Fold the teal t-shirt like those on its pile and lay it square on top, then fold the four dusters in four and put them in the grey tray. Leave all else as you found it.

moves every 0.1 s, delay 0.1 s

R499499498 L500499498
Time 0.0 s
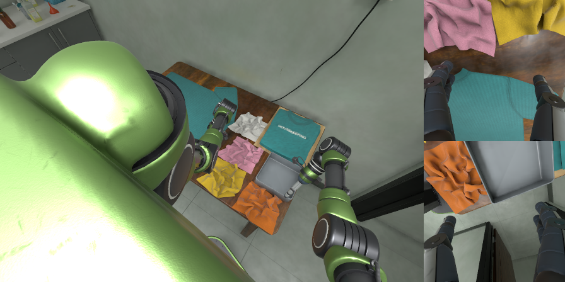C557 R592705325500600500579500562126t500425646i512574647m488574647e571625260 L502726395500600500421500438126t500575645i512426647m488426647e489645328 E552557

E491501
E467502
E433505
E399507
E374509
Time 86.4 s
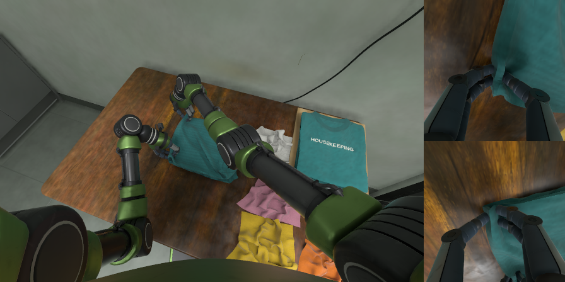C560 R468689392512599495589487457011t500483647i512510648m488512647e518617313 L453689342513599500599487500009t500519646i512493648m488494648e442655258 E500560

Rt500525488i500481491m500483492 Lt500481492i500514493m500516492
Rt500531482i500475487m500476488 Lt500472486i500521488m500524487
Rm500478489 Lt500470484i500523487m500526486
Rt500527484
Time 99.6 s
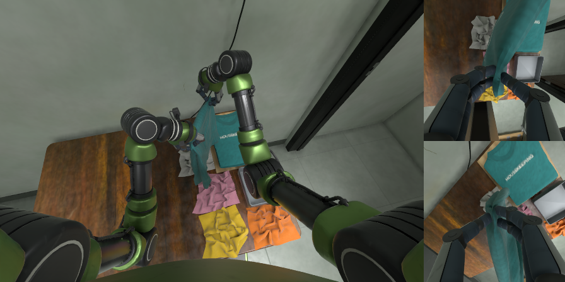C560 R499648380495599513592510462003t500489644i512508646m488509646e541640296 L483648329511597522598485516003t500516644i512496647m488496648e449657253 E500560

hold
hold
hold
hold
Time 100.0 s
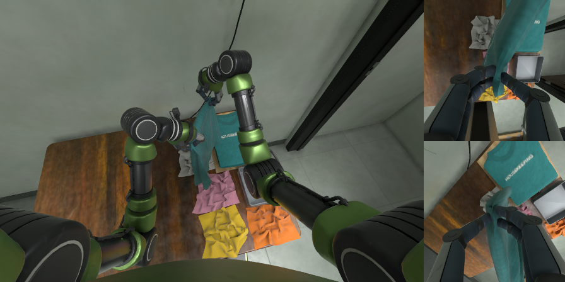C560 R498648380495599513592510462003t500489644i512508646m488509646e540640296 L482648329511597522598485516003t500516644i512496647m488496648e448657253 E500560

hold
hold
hold
hold
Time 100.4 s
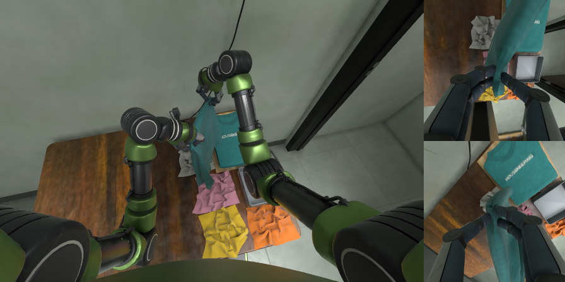C560 R498648380495599513592510462003t500489644i512508646m488509646e540640296 L483648329511597522598485516003t500516644i512496647m488496648e448657253 E500560

hold
hold
hold
hold
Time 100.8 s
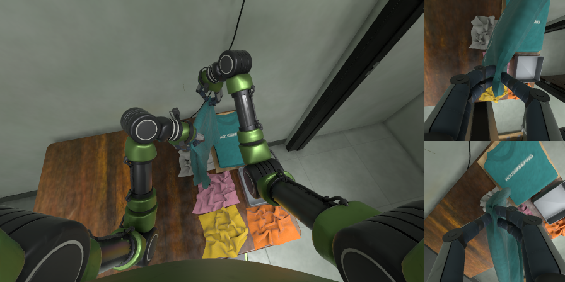C560 R498648380495599513592510462003t500489644i512508646m488509646e540640296 L483648329511597522598485516003t500516644i512496647m488496648e448657253 E500560

hold
hold
hold
hold
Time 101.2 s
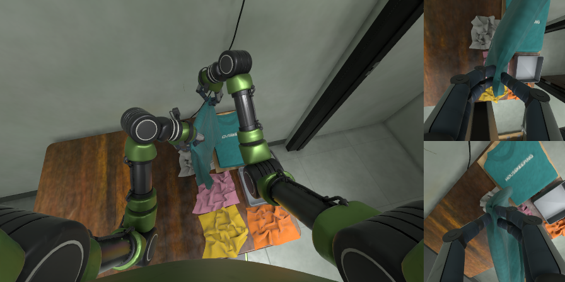C560 R498648380495599513592510462003t500489644i512508646m488509646e540640296 L483648329511597522598485516003t500516644i512496647m488496648e448657253 E500560

hold
hold
hold
hold
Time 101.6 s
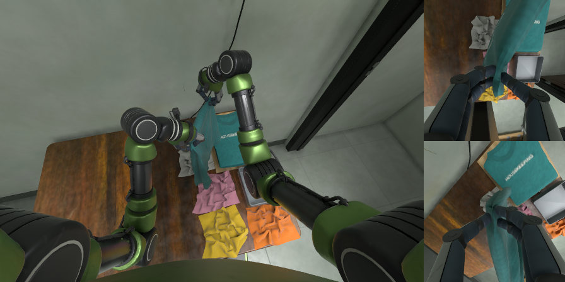C560 R498648380495599513592510462003t500489644i512508646m488509646e540640296 L483648329511597522598485516003t500516644i512496647m488496648e448657253 E500560

hold
hold
hold
hold
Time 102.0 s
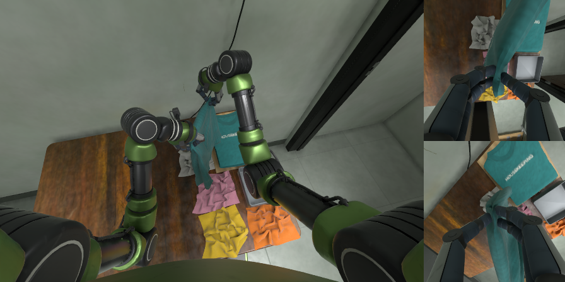C560 R498648380495599513592510462003t500489644i512508646m488509646e540640296 L483648329511597522598485516003t500516644i512496647m488496648e448657253 E500560

hold
R504499502500501501500 L501499503504501502500
R507499505501502502500 L501500507508502505500
R511499510501503503500 L501500512510504507500
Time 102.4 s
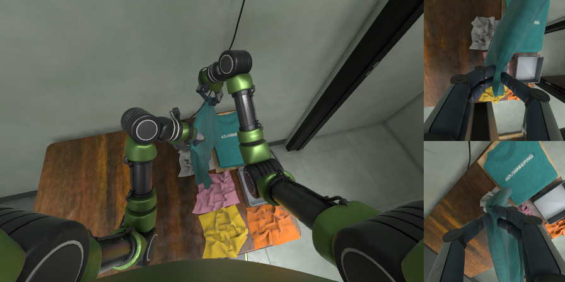C560 R499648381494599513592510462003t500489644i512508646m488509646e541640296 L483648330510596525598486515003t500516644i512496647m488496648e448657253 E500560

R513499512502504504500 L501500515510505508500
R516499515502504505500 L502499519509505509500
R517499516502505506500 L502499522508506510500
R520500518502506506500 L502499526508506510500
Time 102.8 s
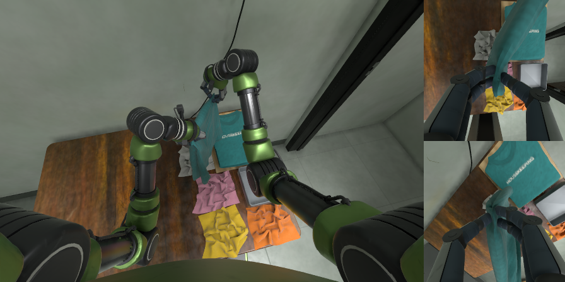C560 R503648385491598515590515459003t500489644i512508646m488509646e542640297 L483648335503594533599493510003t500516644i512496647m488496648e449657254 E500560

R521499520503506507500 L502499529507507511500
R523499522503507507500 L502500532506507511500
R524499523504507508500 L503500535506507512500
R525500525504508508500 L503500538505507513500
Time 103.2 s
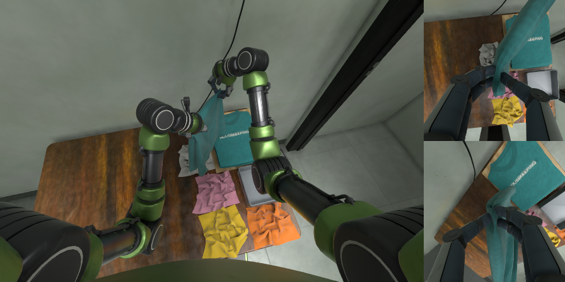C560 R510648393484597519585523453003t500489644i512508646m488509646e547639299 L483648346494591540600506502003t500516644i512496647m488496648e452655263 E500560

R526500526505509509500 L504500541505508514500
R528500528505509509500 L504500544504508515500
R529500528505510509500 L505500547504509515500t500473486
R528500528506510509500 L506500548503509515500
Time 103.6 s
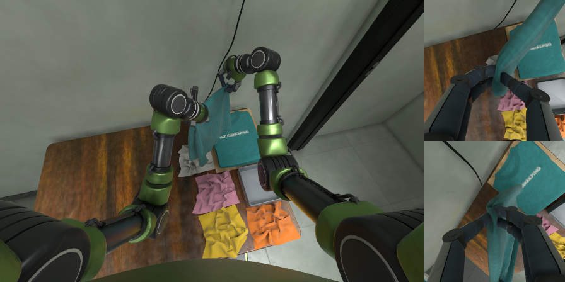C560 R518648402477594525577533446003t500489644i512508646m488509646e552639300 L484648360483588545597522494003t500515644i512496647m488496648e456652273 E500560

R527500528506510509500 L507500549503509516500
R527500528507510509500 L507501549503509516500
R526500528507510509500 L508501549503509516500
R526500528507510509500 L508501549504510516500
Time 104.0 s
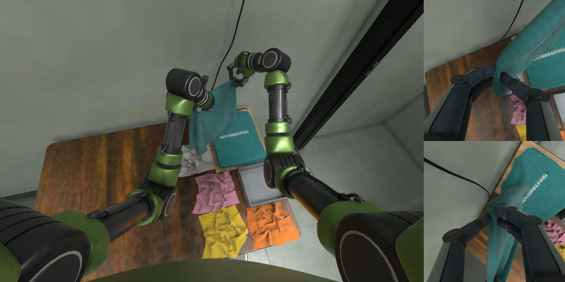C560 R525648410472590533569543442003t500489644i512508646m488509646e555638301 L485649374474583549592537487002t500515644i512496647m488496648e460648282 E500560

R525500527507510509500 L508501550504510516500
R524500527508510509500 L509502550504510516500
R523500527508510508500 L510502550504510517500
R523500527508510508500 L510502549505510517500
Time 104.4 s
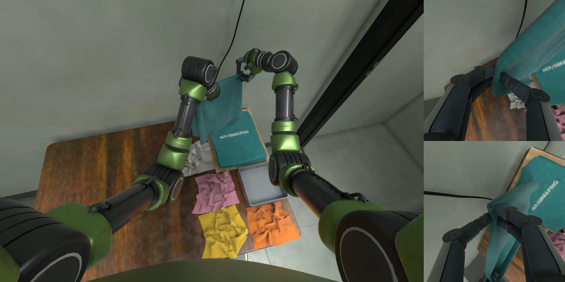C560 R533649419467584542558554438003t500489644i512508646m488509646e558637302 L488650391465576555582553479002t500515644i512496647m488496648e465641292 E500560

R522500528508510508500 L510502549505510517500
R521500527508510507500 L510502548506510516500
R519500526508510507500 L511502546506510516500
R518500525508510506500 L511503543506510515500
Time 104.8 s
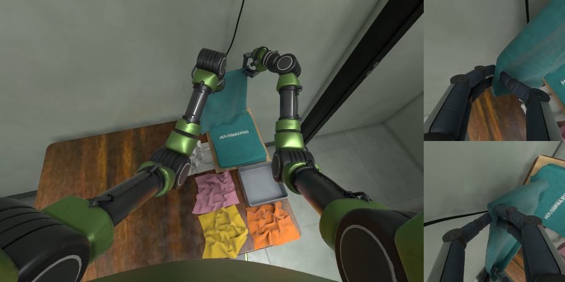C560 R540649429465578553546563438003t500489644i512508646m488509646e561636303 L491650407458566562569568474002t500515644i512496647m488496648e470634301 E500560

R517500524508509506500 L510503540506510514500
R515500522507509505500 L509503537507510512500
R513500521507508505500 L508502534507509511500
R511500519506507504500 L507502530506509510500
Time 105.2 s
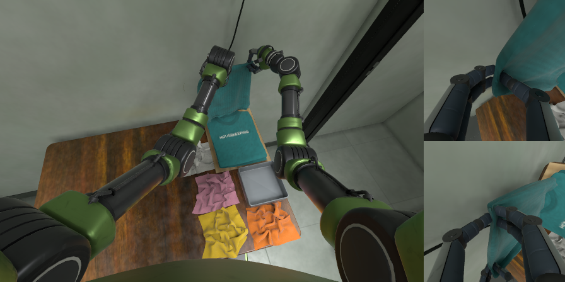C560 R545649437466571562536571439003t500489644i512508646m488509646e562634305 L494652420456555571554579472002t500515643i512496647m488496648e474626307 E500560

R510500517506506504500 L507502527506508509500
R508500515505506503500 L506502523506507508500
R507499514505505503500 L506502520505506507500
R506498512504505503500 L505501517505505506500
